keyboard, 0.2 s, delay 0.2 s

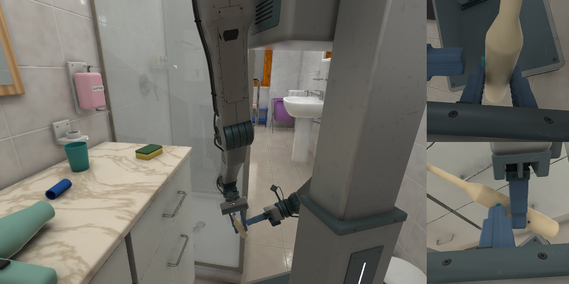R 142 572 699, -92 38 -6, 14 48 87, 0. L 111 617 711, 26 83 -49, -95 32 5, 29. Camera 1183, 0 32 95, 100 0 0

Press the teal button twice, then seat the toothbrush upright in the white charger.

L> x10
